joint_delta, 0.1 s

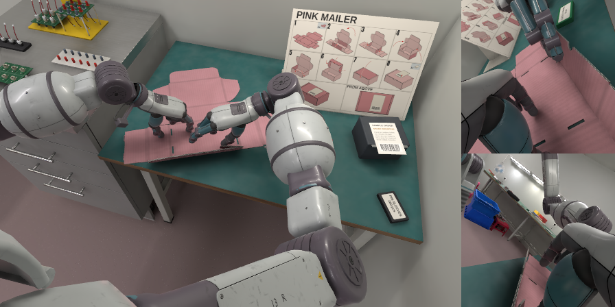R joints 43 37 -33 76 112 -94 -102, 598 -201 69, -8 49 -87, -42 78 47, 56, tips 21 6 153, 21 110 154, 9 54 93. L joints 52 25 -61 95 46 -58 -9, 644 -70 24, 9 4 -100, -45 89 0, 43, tips 21 -15 153, 22 -103 155, 9 -54 90. Torso joints 548. Base. Camera 103 -372 740, 56 12 -82, 21 -98 0

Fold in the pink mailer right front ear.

R523491507453500493495489t501508496i500491496m500499500 L497498499493497505497489t501495500i501507500m500500496 B500500500
